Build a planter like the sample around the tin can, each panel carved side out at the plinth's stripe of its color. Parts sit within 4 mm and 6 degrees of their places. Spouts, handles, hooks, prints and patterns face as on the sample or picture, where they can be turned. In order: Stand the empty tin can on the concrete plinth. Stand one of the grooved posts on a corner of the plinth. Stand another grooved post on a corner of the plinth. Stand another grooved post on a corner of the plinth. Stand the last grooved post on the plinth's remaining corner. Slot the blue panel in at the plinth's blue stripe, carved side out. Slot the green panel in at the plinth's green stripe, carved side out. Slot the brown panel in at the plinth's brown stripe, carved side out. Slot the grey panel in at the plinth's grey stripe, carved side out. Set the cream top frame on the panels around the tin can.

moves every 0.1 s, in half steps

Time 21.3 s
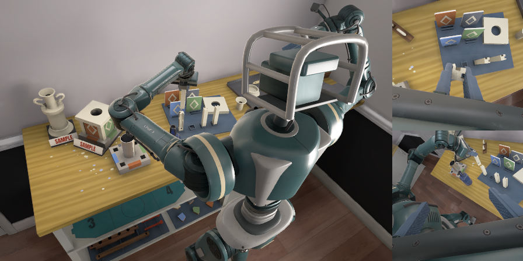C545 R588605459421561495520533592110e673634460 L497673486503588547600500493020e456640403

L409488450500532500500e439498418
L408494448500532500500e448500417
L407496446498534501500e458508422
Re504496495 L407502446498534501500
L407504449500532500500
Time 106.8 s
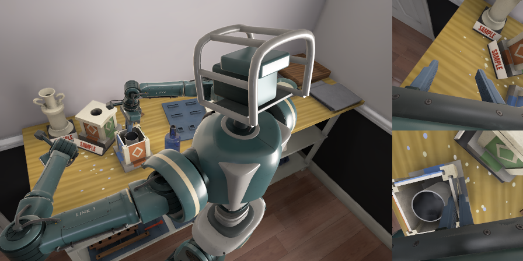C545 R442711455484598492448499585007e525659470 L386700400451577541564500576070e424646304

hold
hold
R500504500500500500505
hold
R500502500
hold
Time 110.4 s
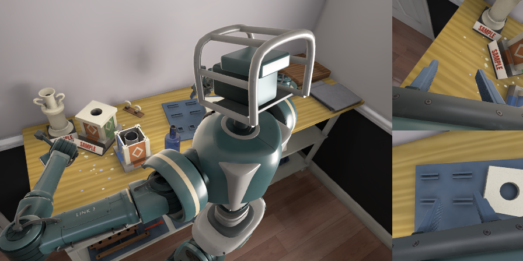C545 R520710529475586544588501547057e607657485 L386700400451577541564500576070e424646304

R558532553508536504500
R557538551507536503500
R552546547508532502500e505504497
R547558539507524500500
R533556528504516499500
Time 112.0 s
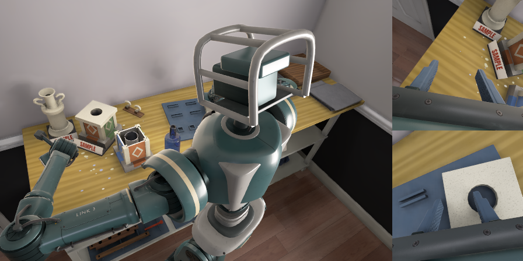C545 R537734544490582557599501515057e607663483 L386700400451577541564500576070e424646304

R500522500
hold
R500502500
hold
R500500500500500500480
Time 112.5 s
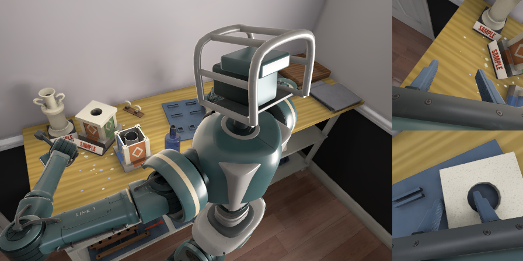C545 R537737544490582557599501515057e606665483 L386700400451577541564500576070e424646304

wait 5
R500500500500500500490
hold
hold
hold
hold
R500486500
R500470500
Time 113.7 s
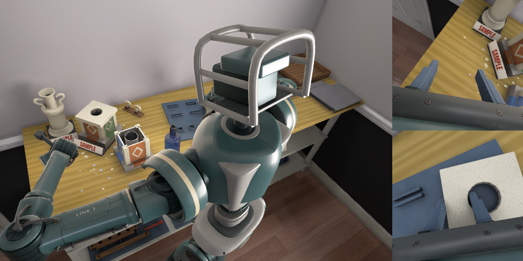C545 R537736544490582556599502515044e607664483 L386700400451577541564500576070e424646304

R495448496502498499500
R486432485502492499500
R470428469500482500500
R459432455500472500500
R452442448500464500500
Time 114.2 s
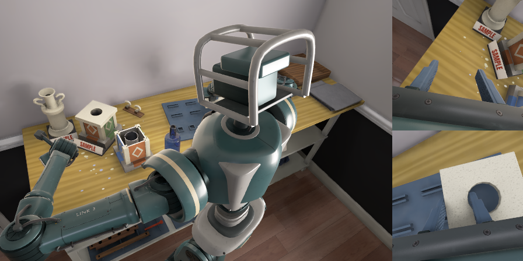C545 R532720537482582555596502528044e611658483 L386700400451577541564500576070e424646304

R452452448502462499500
R449462445500462500500
R448464443500464500500
R448466443500464500500e490492507
R449470440500462500500e488490508
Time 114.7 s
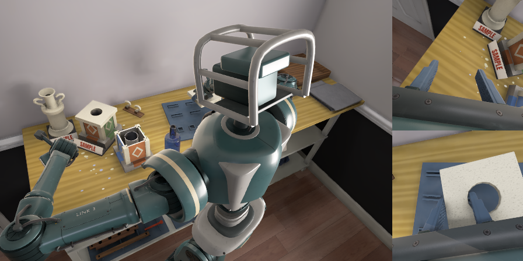C545 R518709522464582546580502560044e611655484 L386700400451577541564500576070e424646304

R449472440502462499500
R448474439502462499500
R448474439500462500500
R448476439500464500500
R448476439500464500500
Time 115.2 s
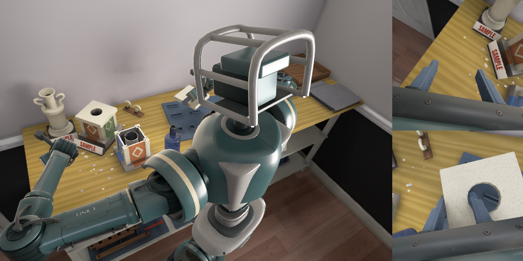C545 R503702505451582530553501585044e606656486 L386700400451577541564500576070e424646304

R449476438500462500500
R449476438502462499500
R449476438502464499500
R449476438501464502500
R449476438501462502500e454500511
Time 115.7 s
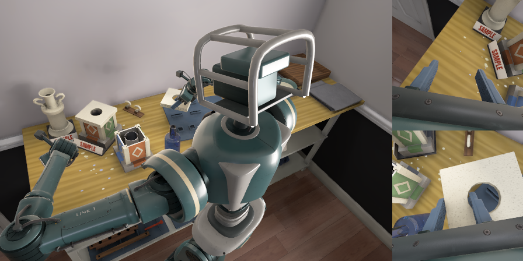C545 R489696488443582511520501598044e595658489 L386700400451577541564500577070e424646304

R449478438500462500500e447498511
R451478436500464500500
R451480436501464502500
R451482436501464502500
R451484436500464500500
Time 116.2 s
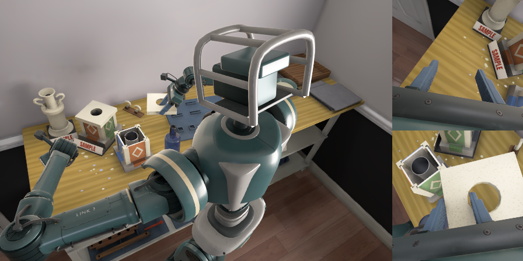C545 R475691470443582490484501599044e579659491 L386700400451577541564500577070e424646304

R451488436501462502500
R450494435501462502500
R452502434501464502500
R455518439503472501500
R459532448501480502500
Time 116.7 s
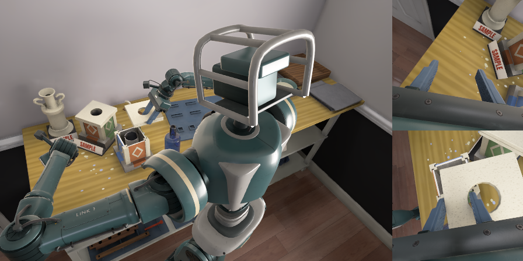C545 R463691454449582473454500589044e560661489 L386700400451577541564500577070e424646304

R474536467500488500500
R491530487500494500500
R501516497
hold
hold
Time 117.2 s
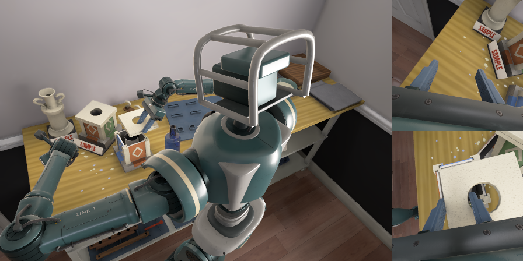C545 R458698448451582469447501585044e556665486 L386700400451577541564500576070e424646304

R500498500
R499498498501500502500
R495500489
R491502475
R483504456
R478504445
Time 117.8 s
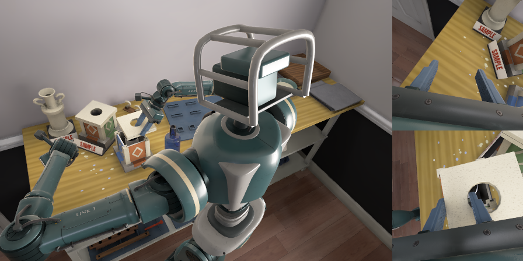C545 R456699444451582469447500585044e553666485 L386700400451577541564500576070e424646304

R483506452501500502500
R489510464
R494514480
R496516491
R498518497
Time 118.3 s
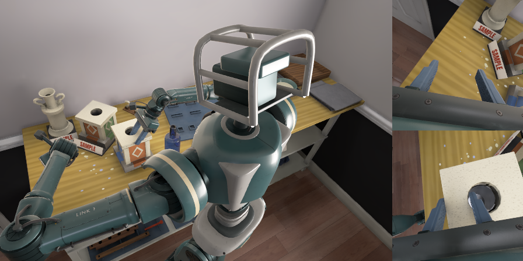C545 R453703434451582469447500585044e547668482 L386700400451577541564500576070e424646304

R500518500
R501516502
R501516502
hold
R500502500
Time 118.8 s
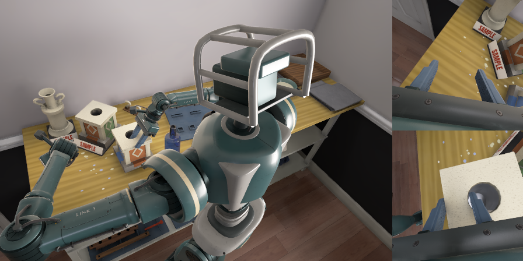C545 R452707434451582469447500585044e548670481 L386700400451577541564500576070e424646304

hold
hold
R500500500500500500510
R500500500500500500509
hold
hold
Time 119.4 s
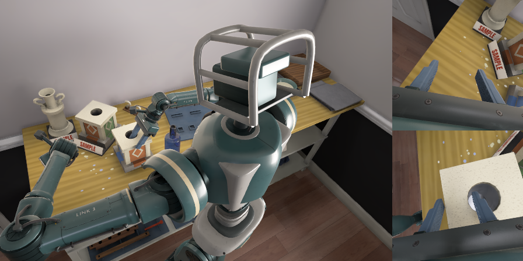C545 R452707434451582469447500585053e548670481 L386700400451577541564500576070e424646304

R500494500
R500480500
R501458502e497474509
R502438503
R514428515
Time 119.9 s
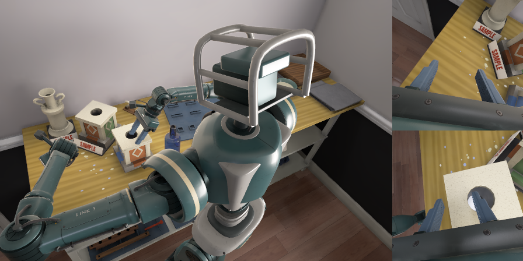C545 R453698434451582469447500585053e547665483 L386700400451577541564500576070e424646304

R533428536
R548442552500500500537
R556464556
R549482549
R535492535
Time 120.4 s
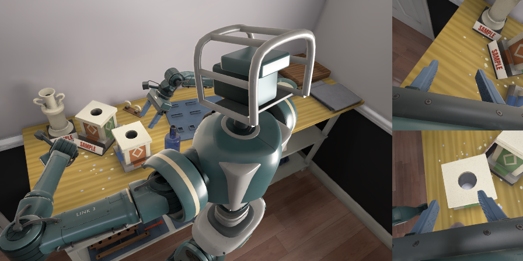C545 R465685446451582470447500585077e560659489 L386700400451577541564500576070e424646304

R520496520
hold
R501500502
hold
hold
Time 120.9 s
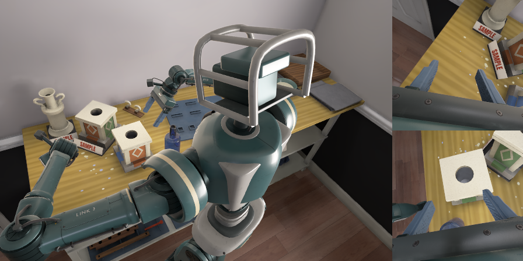C545 R468685449451582469447500585090e564658490 L386700400451577541564500576070e424646304

hold
hold
hold
hold
hold
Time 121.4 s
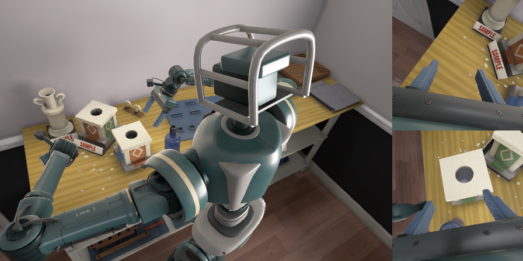C545 R468685449451582470447500585090e564658490 L386700400451577541564500576070e424646304

done
